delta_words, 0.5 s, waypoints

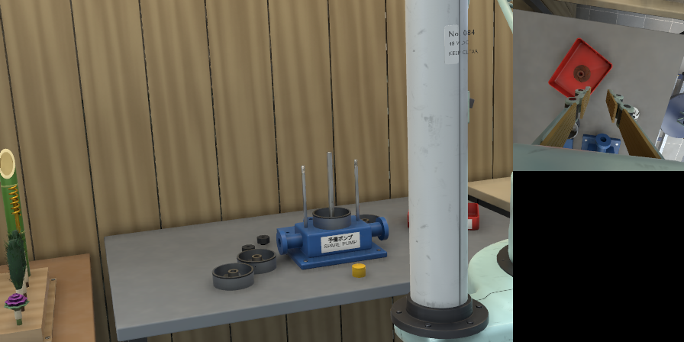R 417 430 1635, 0 100 2, 25 2 -97, 42. Camera 536, -1 21 98, 100 6 0

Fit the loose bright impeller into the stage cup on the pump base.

R left 46 down 21 near 147 tipnear 1
